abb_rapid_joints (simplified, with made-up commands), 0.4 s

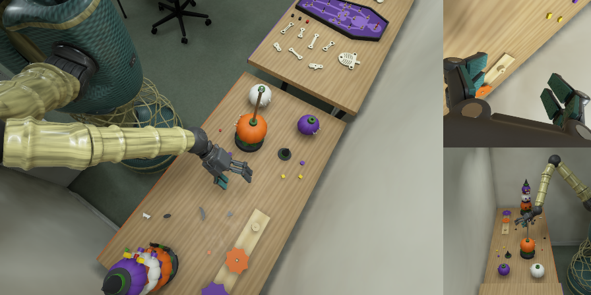R joints 152 43 4 127 42 45 1, 715 -445 154, 68 -30 -67, 73 19 65, 101. Torso joints 502. Base. Camera 695 -649 947, -7 38 -92, 99 15 -1
MoveAbsJ [152.0,42.7,4.1,127.0,41.7,45.4,1.2], v10, fine, tool0;
g_MoveTo 100.5;
Set_torso [501.8];
Set_base [0.0,0.0,0.0];

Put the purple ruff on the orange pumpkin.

MoveAbsJ [150.6,34.0,-4.4,123.7,37.5,38.6,-16.4], v150, fine, tool0;
Set_torso [502.7];
Set_base [0.1,0.0,0.0];
